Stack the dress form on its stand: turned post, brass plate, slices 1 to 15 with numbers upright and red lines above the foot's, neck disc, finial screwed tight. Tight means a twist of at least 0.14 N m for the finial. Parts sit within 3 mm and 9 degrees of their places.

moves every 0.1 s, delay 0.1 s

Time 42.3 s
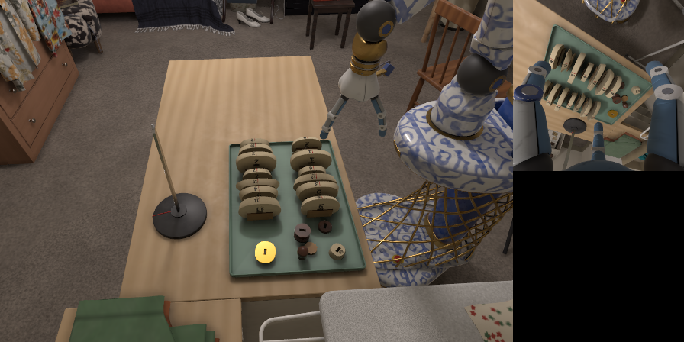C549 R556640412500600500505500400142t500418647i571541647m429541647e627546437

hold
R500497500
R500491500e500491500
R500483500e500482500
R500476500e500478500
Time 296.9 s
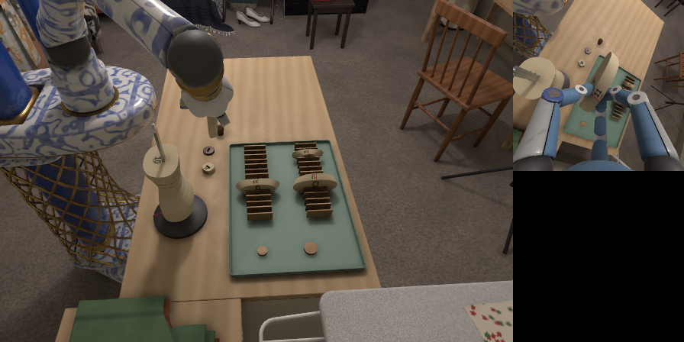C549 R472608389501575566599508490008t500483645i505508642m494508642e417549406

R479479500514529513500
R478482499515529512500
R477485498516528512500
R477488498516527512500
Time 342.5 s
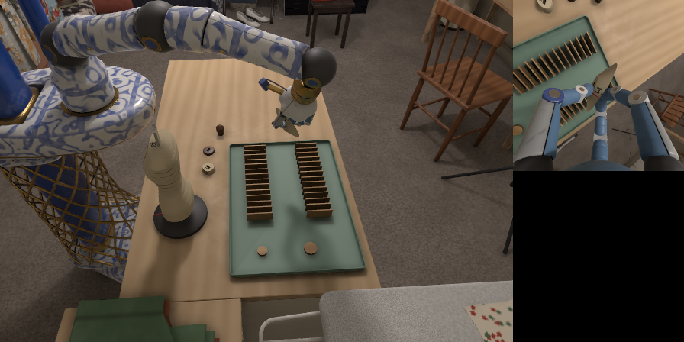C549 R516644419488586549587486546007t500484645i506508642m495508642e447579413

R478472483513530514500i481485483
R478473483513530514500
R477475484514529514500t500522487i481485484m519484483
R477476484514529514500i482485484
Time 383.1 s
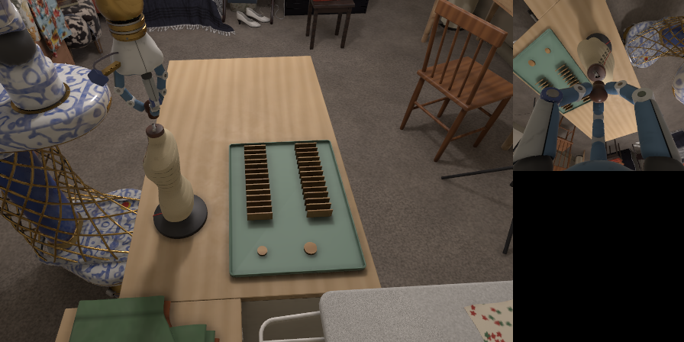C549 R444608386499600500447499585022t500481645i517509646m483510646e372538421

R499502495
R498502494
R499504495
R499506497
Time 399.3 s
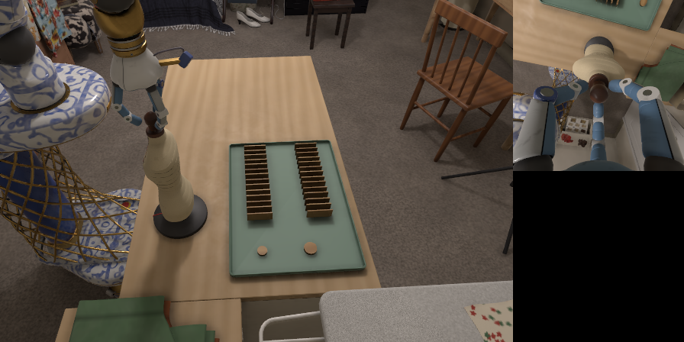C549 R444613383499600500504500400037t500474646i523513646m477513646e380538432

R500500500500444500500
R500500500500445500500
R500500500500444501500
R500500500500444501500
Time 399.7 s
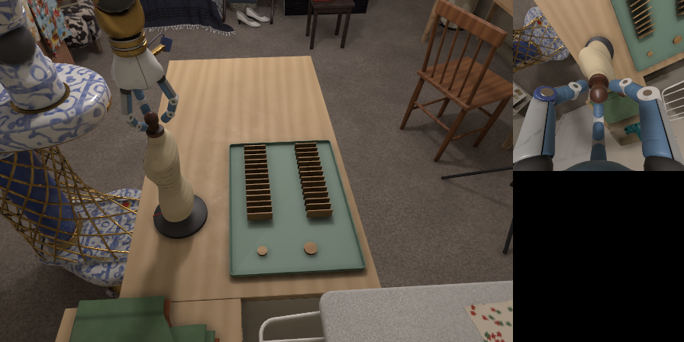C549 R444613383499600500571500429037t500474646i523513646m477513646e379538429

R500500500500445500500
R500500500500445500500
R500500500500445501500e494501491
R500500500500445501500
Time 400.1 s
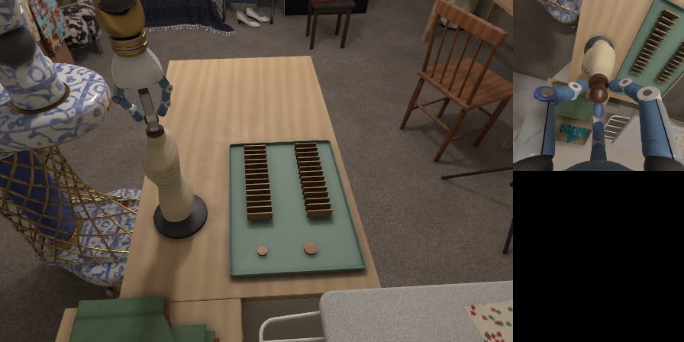C549 R444613383498600499599502516037t500474646i523513646m477513646e376538426

R499500500500444500500
R499500501500445500500
R500499500500445500500
R501499499500444500500
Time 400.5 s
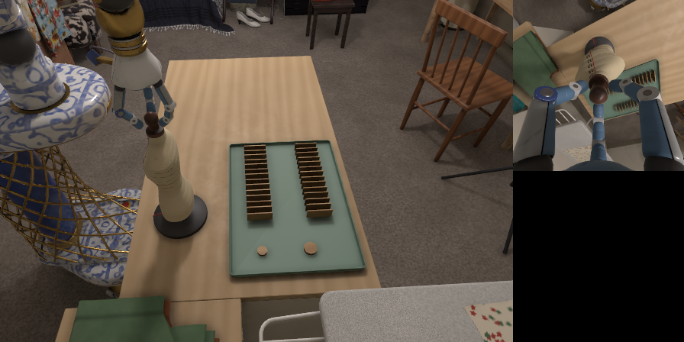C549 R444613383499600498553502585037t500474646i523513646m477513646e374538424

R500500500500457500500
R500500501500479500500
hold
hold
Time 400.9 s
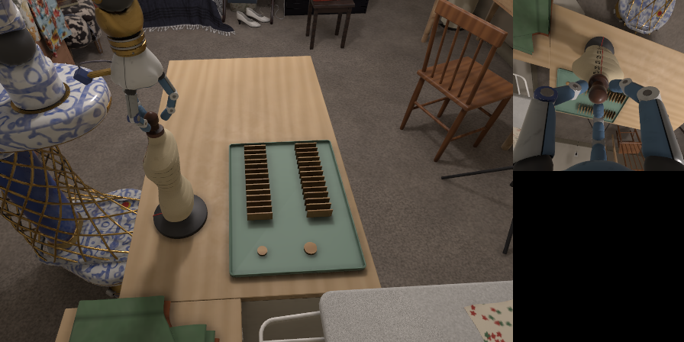C549 R444613383500600498516502599037t500474646i523513646m477513646e373538422

hold
Rt500504500i496498500m504498500
Rt500510500i491495500m509495500
Rt500511500i490495500m509495500
Rt500510500i491495500m509495500
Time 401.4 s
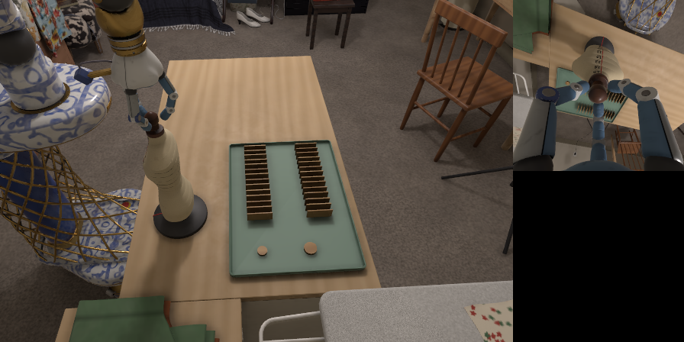C549 R444613383500600498517502599026t500479647i518510647m482511646e373538422

Rt500501498i498499498m501499498
Rt500504496i494496495m506496495
R500501500t500507495i491495493m509494493
Ri492495495m508495495
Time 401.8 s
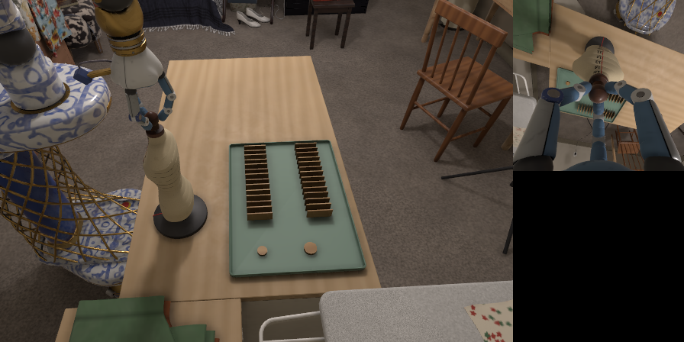C549 R444613383500600498517502599023t500479646i517509646m483510646e373538422

R500499500500501500500t500507497
R500499500500502500500
R500499500500506500500
R500499500500510500500
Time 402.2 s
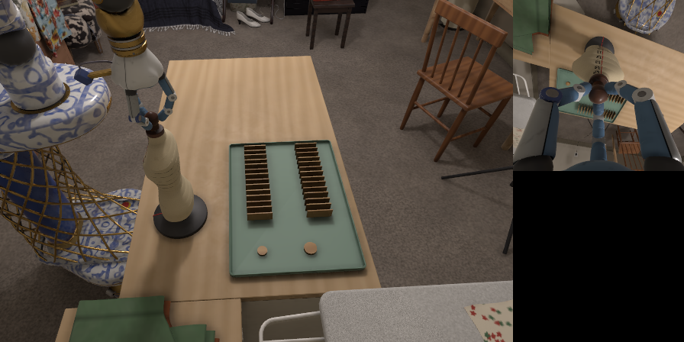C549 R444613383500600498519502598023t500480646i517509645m483510645e373538422

R500499500500522500500
R500499500500539500500
R500499500500550500500
R500499500500553500500
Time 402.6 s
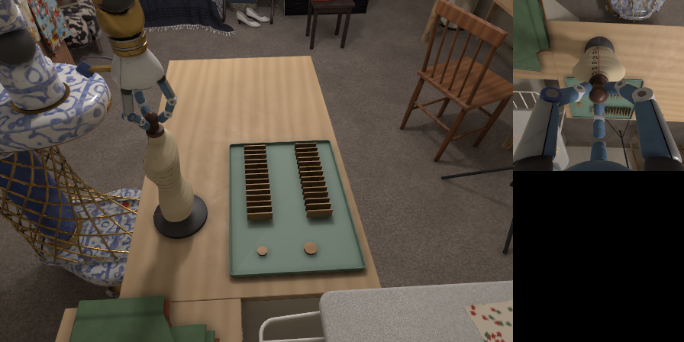C549 R444613383499600498559502581023t500480646i517509645m484510645e375538424

R500499500500554500500
R500499500500554500500i491497496m506494497
R500499500500554500500
R500499500500554500500
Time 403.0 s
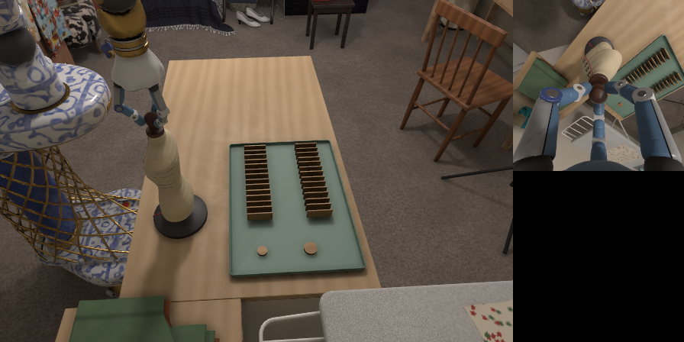C549 R444613383498600499600502502023t500480646i517509646m483510645e377538427

R500499500500553500500
R500499499500554500500
R500499499500554499500
R499499499500554499500
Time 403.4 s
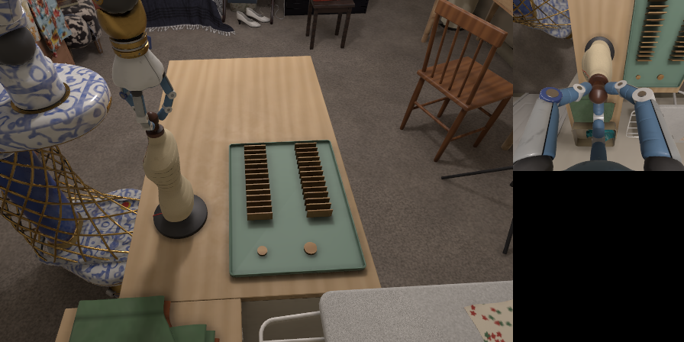C549 R444613383498600500570501429023t500480646i517509645m483510645e379538429

R499499500500554500500
R500499500500554500500
R499499500500554500500e501500504
R499499500500554500500
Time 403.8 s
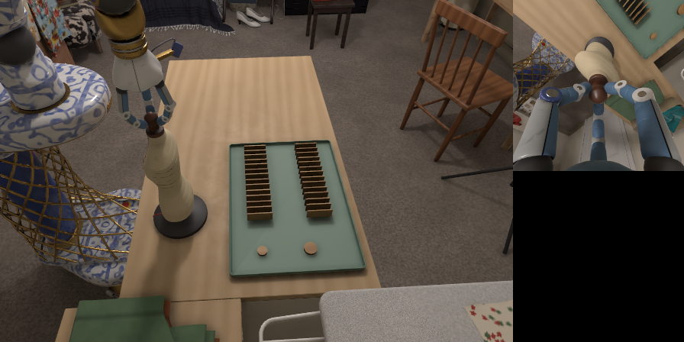C549 R444613383499600501496501400023t500480646i517509645m483510645e381538432

R499499500500554500500
R499499500499554500500
R499499500500553500500
R499499500500554500500
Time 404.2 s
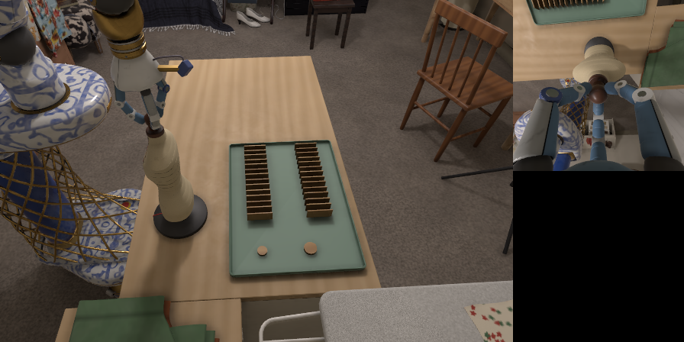C549 R444613383500600500431500427023t500480646i517509645m483510645e382538435

R499499500500554500500
R499499501500554500500
R499499500500553500500
R499499500500554500500
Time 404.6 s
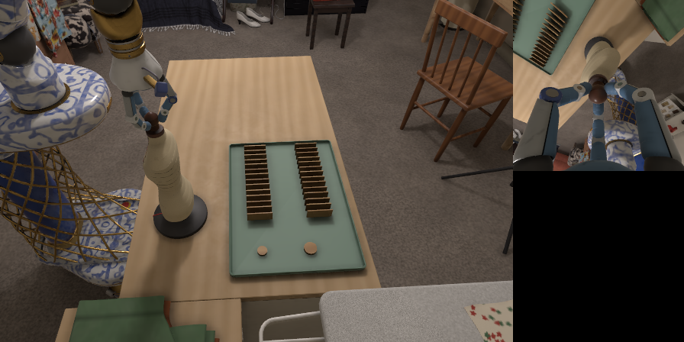C549 R443613383501600500400501510023t500480646i517509645m483510645e384539438

R500499501500542500500
R500499500500520501500i493496496m507494496
hold
hold
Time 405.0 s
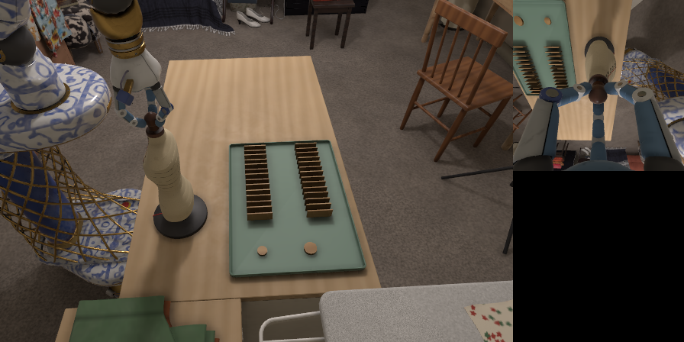C549 R443613383500600500412500547023t500480646i517509645m483510645e386539440

Rt500505498i495497498m505495497
Rt500502499i498499499m502498499
Rt500499500i501500500m499500500
Rt500499500i501501500m499501500
Rt500498500i501501500m498501500
Rt500498500i502501500m498501500
Rt500497500i503501500m498501500
Rt500497500i503502500m498502500
Ri503502501m498502501
